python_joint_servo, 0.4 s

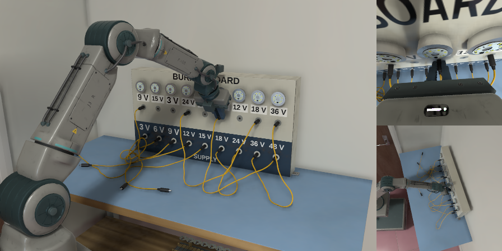R joints -4 33 -2 81 17 27 -22, 775 61 194, 63 14 -76, 21 -98 -1, 10. Torso joints 429. Base. Camera -253 -696 545, 72 63 -29, 66 -75 -2
arm.servo_j([-0.077, 0.583, -0.039, 1.413, 0.296, 0.469, -0.379])
arm.gripper.move(0.010)
torso.move(0.429)
base.move(0.000, 0.000, 0.000)

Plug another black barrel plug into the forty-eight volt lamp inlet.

arm.servo_j([-0.075, 0.578, -0.036, 1.425, 0.298, 0.456, -0.383])
arm.gripper.move(0.025)
